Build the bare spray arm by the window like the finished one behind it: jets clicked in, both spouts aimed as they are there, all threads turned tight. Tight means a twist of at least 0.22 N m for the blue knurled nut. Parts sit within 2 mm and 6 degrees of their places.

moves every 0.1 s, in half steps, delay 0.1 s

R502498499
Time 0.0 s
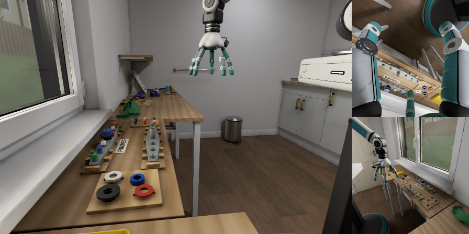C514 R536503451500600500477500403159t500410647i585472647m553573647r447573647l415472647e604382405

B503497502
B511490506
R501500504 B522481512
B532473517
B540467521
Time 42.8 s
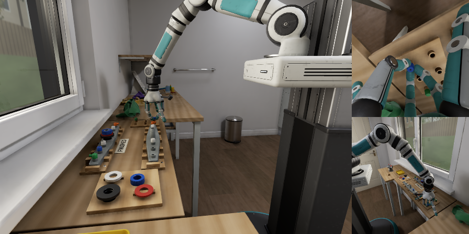C514 R470566504500600500403500475010t500489645i607465634m508511646r491511646l390464632e527427468

R502484499t500538462i496501503l506502505
R502468495t500537463i496501503l506502505
R503450473t500537464i494502504l506502504
R504440446r524469466l506502504
R508446421500504500500i497501502m477468465l506502504
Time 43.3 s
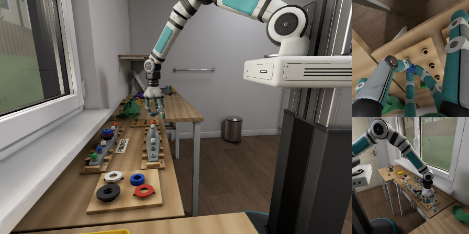C514 R470558500500600500403500475010t500490644i600467640m508511646r491511646l399467639e529422466

R511458403498506501500i497501502l507502504
R510470395498506501500i497501502l507502504
R510478395500506500500
R510484395500504500500l504501502
R511486392498504501500
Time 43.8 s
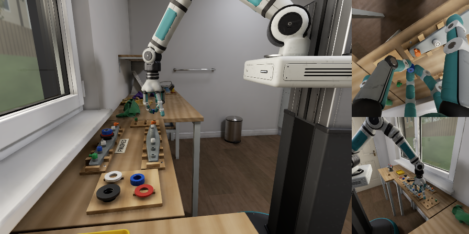C514 R473549472500600500402500480010t500490644i596469643m508511646r492511646l407470644e533408451

R511490392497506499500
R512494394499506498500l502501501
R512498394500506500500
R511500392498506501500
R512502394498504501500
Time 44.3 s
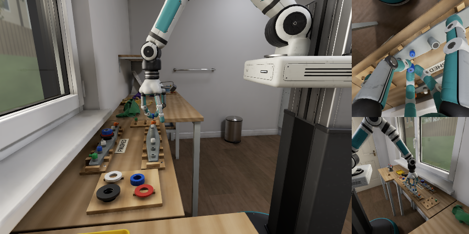C514 R476547442500600501401500486010t500490644i595469643m508511646r492511646l410471645e535402436

R510506395498504501500
R512510394498506501500t500536465r524469465l501500500
R511514397498506501500
R511520403498504501500
R510522414
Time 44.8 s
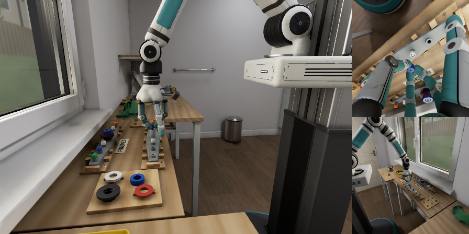C514 R478550415499600500400499490010t500490644i595469643m508511646r492511646l411471645e534402420

R507520440497502499500
R505516466m476469464r525469465
R504508486
hold
hold
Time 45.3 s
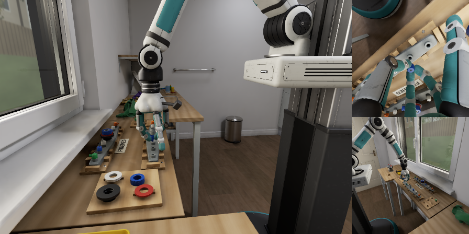C514 R480555400500600500400500492010t500490644i595469643m508511646r492512646l411471645e532405412

hold
hold
R503512501
R507524502503500501500
R504524501t500536466
R503520501500500500500
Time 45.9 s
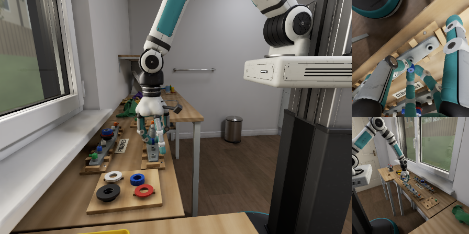C514 R480559400500600501400500492010t500490644i595469643m508511646r492512646l411471645e530407411

R503518501
R503516501
R503516501
R503514501
R503518501
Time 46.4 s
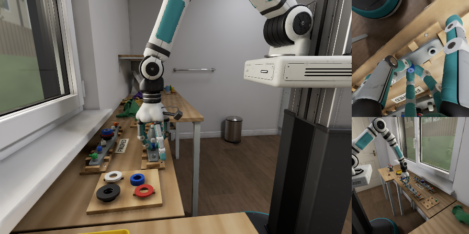C514 R480563400500600500400500492009t500490645i595469643m508511645r492511645l411471645e528410411

R503520501t500538462m478469467r522469467
hold
hold
R503508503t500523484m487483486r513483487
R505498502t500501500m499500500r501500500
R505496502t500499500m500501500r500501500
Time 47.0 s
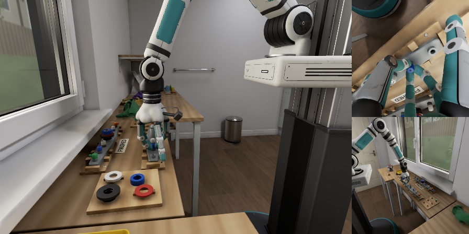C514 R480563400499600500400499492009t500489645i595469643m508510645r492511645l411471645e527411410

hold
Rt500500499m500500499r500500499
R503496503t500500499
R503486501t500495499i501500499m502503499r498503499l498499499
R501472504t500489500i509497494m505507500r495507500l488496494
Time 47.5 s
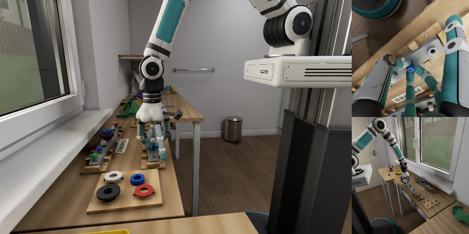C514 R480563400500600500400500492015t500486645i595469643m509513646r490513646l411471645e528410411

R496458518t500489501i513496490m506509500r494509500l484495491
R489452540500502500500t500493501i514496490m504506501r496505501l483495489
R481460566500506500500t500498501i508497493m502502501r499502501l489497491
R473472586500510500500t500500501i507497493m500500501l491497492
R469482593500512500500i506498494l494498495
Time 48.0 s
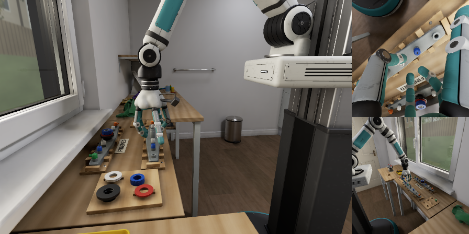C514 R478553408500600500400500494035t500475646i607466635m515520646r485520646l394466635e532404417

R468486596500514500500i504499496
R470490597500514500500l498499498
R469492598501514502500
R470496597502514499500
R470498597502514499500
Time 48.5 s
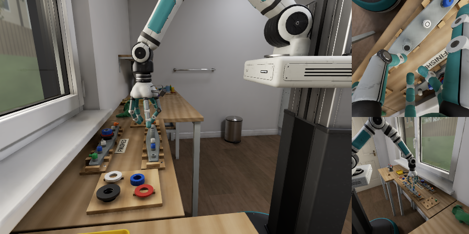C514 R468549435500600500400500507034t500476647i608465634m514520647r485520646l388464630e530406431

R469500598501514502500
R469502598501514502500
R470504595500512500500
R470506595500512500500
R470508595503514501500
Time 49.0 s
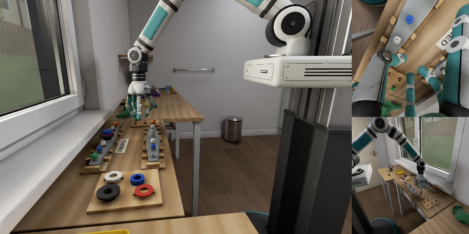C514 R460550459500600500402500519034t500476647i608465634m514520647r485520646l388463629e526413444

R470510595503514501500
R470514595500514500500
R471518593500514500500
R473522586501510502500
R477526574503506501500
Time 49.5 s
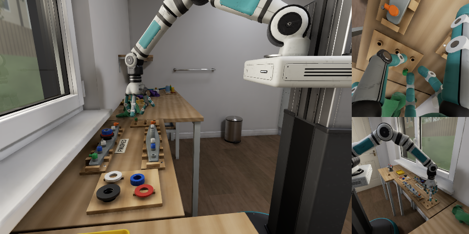C514 R450554488501600499406501533034t500476647i608465634m514520647r485520646l388463629e522427457

R484522550503504501500
R490516527
R498508511
hold
hold
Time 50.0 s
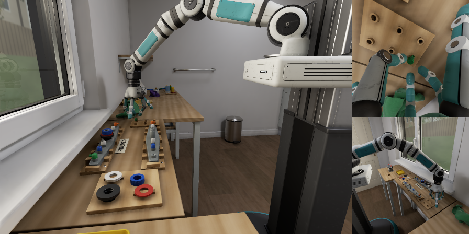C514 R445560501500600500407500536034t500476647i608465634m514520647r485520646l388463629e520438463

hold
hold
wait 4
R502514499t500503500i505498495m498497500r501498500
R500530500t500505500m497496500r502497500
R500530500t500505500m497496500
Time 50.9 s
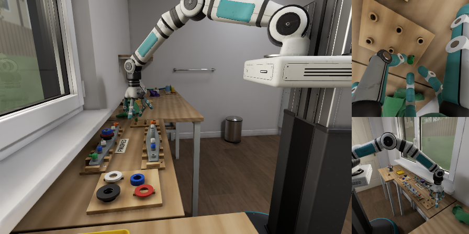C514 R445561500500600501407499536033t500476647i608465634m514520647r486520646l388463629e520439463

R502518499t500505500m497496500r503497500
R504508499t500505500m497496500r503497500
Rt500505500m497496500r503497500
Rt500505500m497496500r502496500
Rt500505500m497495500r502496500
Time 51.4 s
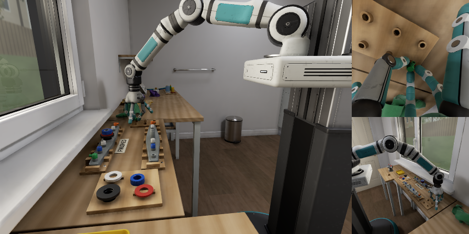C514 R445566500500600500407500536019t500484647i609465633m510514647r489516646l388463629e519442464

Rt500505500m497495500r502496500
Rt500500499m500499499r503496500
Rt500510494i503499497m494492494r505493495l501500501
Rt500527480i501500499m485479482r514481484l503501503
R500496500t500534473i498501502m481475477r517476478l505502504
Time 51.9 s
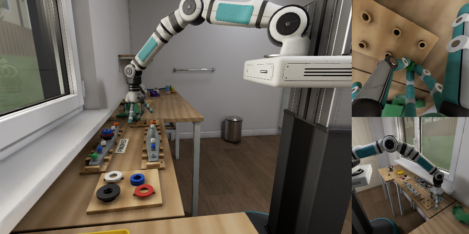C514 R445566500500600500407500536013t500486647i609465633m508511647r491512647l388463629e519442464

R500482500i495502504r517477479l506502505
R504468494500502500500t500531474i495502504l506502505
R512454468500508500500i495501504l506502505
R521448438500516500500i495502504l506502504
R528454416500528500500t500530475i496501503m483475478l506502504
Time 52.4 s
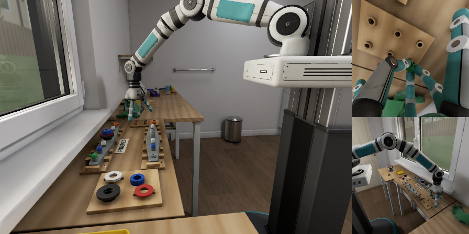C514 R446560498500600500408500538010t500489646i603467638m507510646r492512646l395466635e520436462

R531466402497538499500t500532473i498501501m482474476r517475477l506502504
R532476398497544499500t500535468m480471472r519472473l506502504
R534482397500546500500t500538463m478469467r521470469l506502504
R534486397500546500500t500539461m477468465r522469467l507502504
R534488397500546500500l507502504
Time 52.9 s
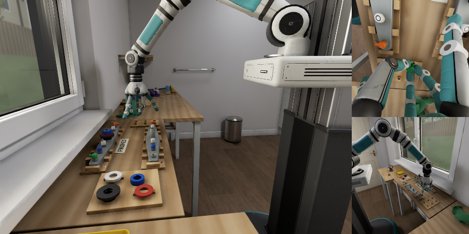C514 R454551471500600501427499569010t500489645i596469643m507510646r492512646l404469641e524418449

R534490397497546499500r522469466
R534492397497544499500
R534496397500544500500
R534496397500546500500
R536498396498546501500
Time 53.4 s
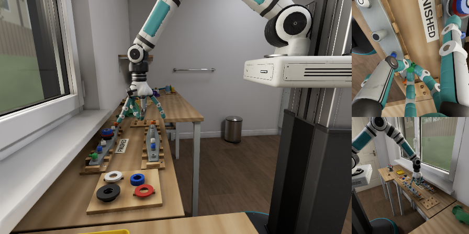C514 R463550442500600501463499593009t500490645i595469643m507510646r492512646l410471645e528408434

R534500397498546501500
R535502399497546499500
R535504399498546501500
R534506397500546500500
R535508399500544500500
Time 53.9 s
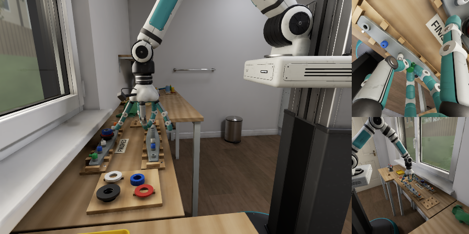C514 R473550413500600501507499600009t500490645i595469643m507510646r492512646l411471645e532404419

R532512404498536501500
R530516415497526499500
R521514440497516499500
R513512464498506501500t500537465i504498497m479468467r521469468l501501500
R507506485t500534470m481471472r520472472
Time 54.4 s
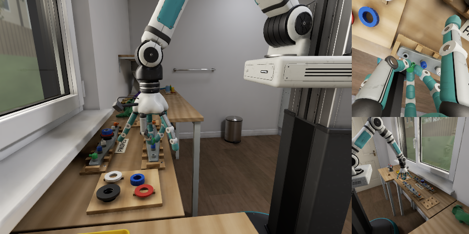C514 R481554388500600501536499593009t500490645i595469643m507510646r492512646l411471645e533406406

Rt500530476m483474477r517475477l502501501
Rt500529477m483475478r517476478l501500500
Rl499500500
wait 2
R501498504
hold
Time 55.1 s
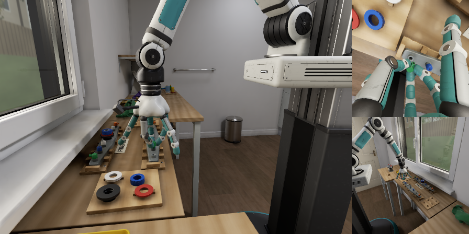C514 R482555386500600500536500593010t500489646i595469643m507510646r492512646l411471645e533406404

hold
hold
R501510502
R501524502500498500500
R501526502
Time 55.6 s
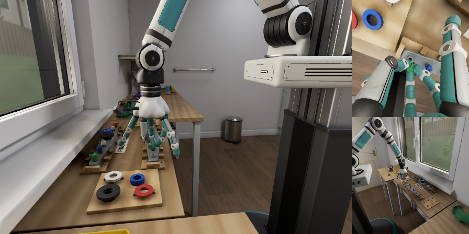C514 R481557387500600500536500593010t500489646i595469643m507510646r492512646l411471645e533407404

R500520500
R503516501
R503516501
R501516502
R503514501r516475477
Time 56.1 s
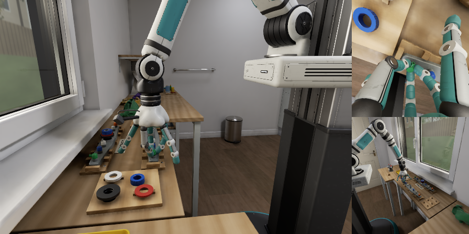C514 R481563386500600500535500594010t500489645i595469643m507510646r492512646l411471645e529411403

R503518501t500533473m481472474r518472474
R503520501t500537465m479470469r520472472
Rt500539460m477468465r522469468
hold
R503518503r522469468
Rt500538462
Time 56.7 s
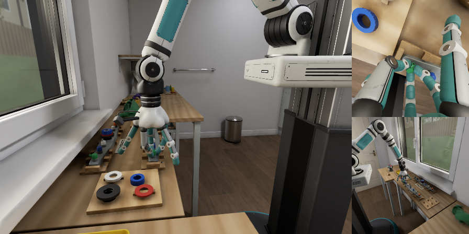C514 R481563386500600500535500594009t500490645i595469643m507510646r492512645l411471645e528412403

R503516503t500532473i504499498m482474476r518475478
R503506503t500512493i501500499m493490494r507491494
R503496503t500499500i499500500m500500501r500500501
R503496503i499500501m500501500r500501500
Rt500500499
Rt500501499m500501499r500501499
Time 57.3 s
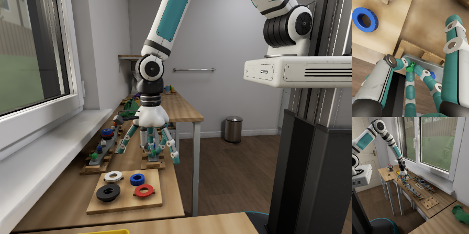C514 R481563387500600500535500594014t500486646i595469643m508511647r491513646l411471645e529411403

R503496501t500498499i502500499m502503499r498502499l496499498
R503484501t500492500i507498495m505507500r495506500l489496494
R500472500500498500500t500486501i509497494m508510500r492510501l486495491
R493470492500488500500t500486501i512496491m508511501r492511501l483494489
R486472484500474500500t500487501i509497492m508510501r493511501l488496491
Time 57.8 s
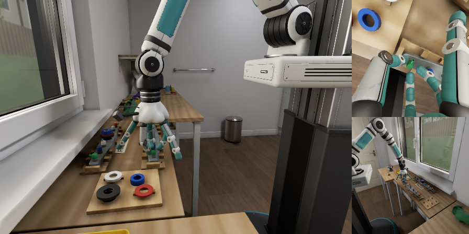C514 R481559386500600500534500594032t500476646i601467639m513519646r485520646l400468639e530409404

R480482479500456500500t500489500i505499496m507509500r493510500l490497492
R477490476500440500500t500491500i504499497m506508500r494508500
R477496476500432500500t500494500r497504500
R477498476498432501500l498499498
R479498476498432501500i504499496
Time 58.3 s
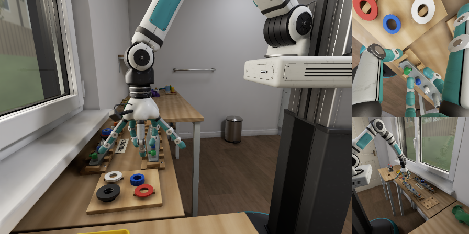C514 R475556380500600500483500599061t500462646i609465633m522530646r477531646l388464630e531410401

R479498476500432500500
R477500476500432500500i503499497
R477500476500432500500
R479500476498432501500
R479500476498432501500
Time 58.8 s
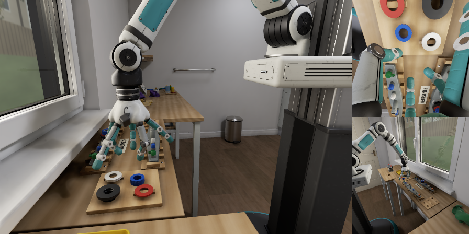C514 R468556372500600500426500567062t500461646i613464629m522531647r477531646l388463629e528415398

R477502476500432500500
R477504476500432500500
R477506476498432501500
R479506478498434501500
R482508479501452502500
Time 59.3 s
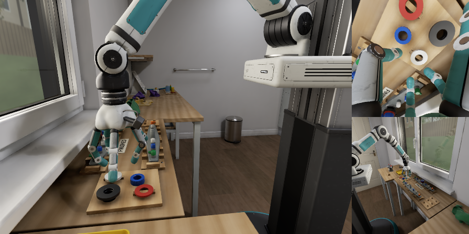C514 R461558365501600500400501508062t500461646i613464629m522531647r477531646l388463629e526421395

R483510483501472502500
R493506492500488500500
R499500498
hold
hold
R501520504t500501500m499499500r500499500
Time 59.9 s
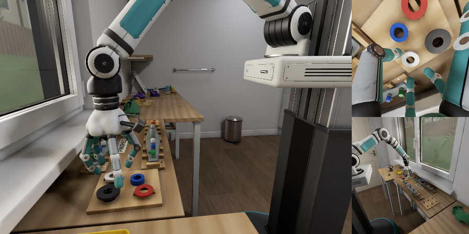C514 R458560362500600500401500489062t500461646i613464629m522531647r477531646l388463629e524425393

R499538504t500504500m497496500r502497500
R501534502498498501500
R503520501t500504500m497496500r503497500
R503508501t500504500m497496500r503497500
Rt500504500m497496500r502497500
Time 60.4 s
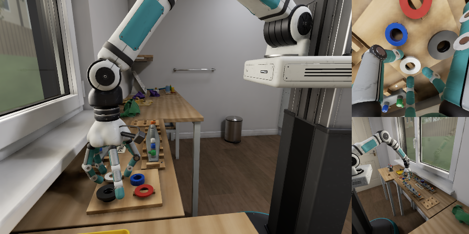C514 R458567362500600500401500488054t500465646i613464629m520528647r479529646l388463629e522430392

Rt500504500m497496500r502497500
Rt500504500m497496500r502496500
Rt500499500m497496500r502497500
Rt500499500m497496500r502497500
Rm497496500r503497500
